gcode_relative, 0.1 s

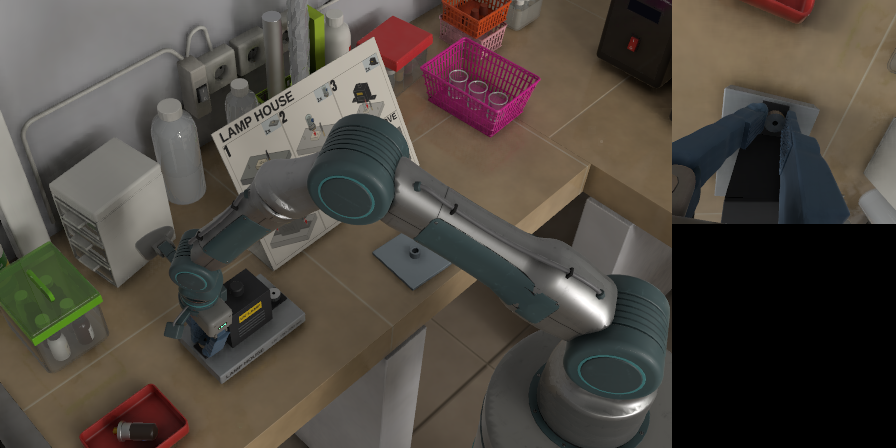R 577 354 53, 15 2 -99, 98 10 16, 22. Camera -258 677 1328, 53 -39 -75, -60 -80 0

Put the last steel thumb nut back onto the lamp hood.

G91 G1 X0.0 Y-0.2 Z-1.6 A0.1 B-0.1 C0.0 S0.0
